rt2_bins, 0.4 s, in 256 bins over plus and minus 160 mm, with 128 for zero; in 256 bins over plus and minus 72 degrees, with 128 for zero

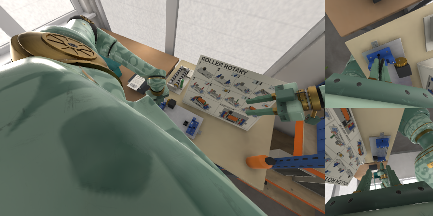R 446 -3 288, -33 57 -75, -87 -50 0, 41. L 263 325 83, -1 -1 -100, 96 -28 -1, 4. Base. Head 50 62. Camera 66 49 663, 30 36 -88, 77 -64 0

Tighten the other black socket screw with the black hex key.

0 128 128 128 128 128 128 161 125 129 128 128 128 40 255 128 128 128 128 128
